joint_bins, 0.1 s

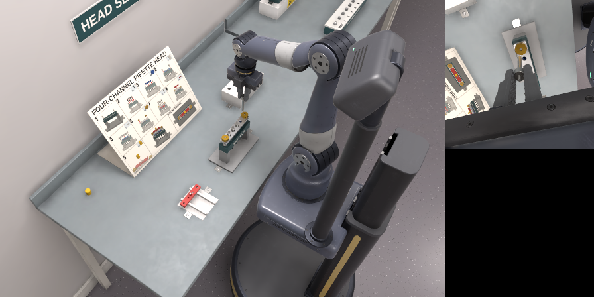R joints 16 10 102 -1 68 -105, 379 -94 243, 0 -1 -100, -100 1 0, 14. Torso joints 549. Base. Camera -111 793 1262, 33 -51 -79, -84 -55 1

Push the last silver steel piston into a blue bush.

126 129 132 128 123 130 1 128 128 128 128
